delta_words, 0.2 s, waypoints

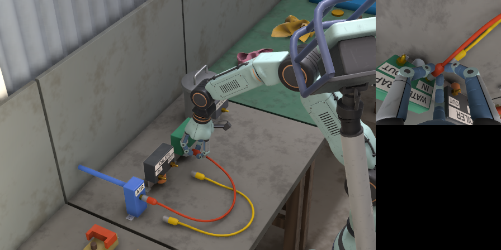R -35 1269 1562, -16 98 11, -40 4 -92, 19, tips 0 -16 146, 15 12 145, -13 11 145. Base. Camera 1347, -3 60 80, 100 5 0

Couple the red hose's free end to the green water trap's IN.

R right 3 near 1 tipaway 0 open 3t500530480i467478472m532478472
